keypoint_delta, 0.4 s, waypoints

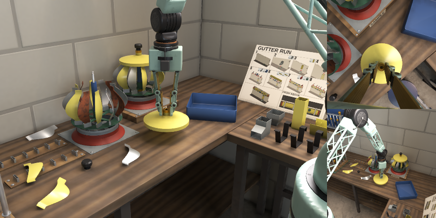R 6 474 1149, 0 100 0, 100 0 -8, 26. Base. Camera 1371, 0 38 92, 100 1 0

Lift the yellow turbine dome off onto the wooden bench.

R511550498511501500489501502 B500500500
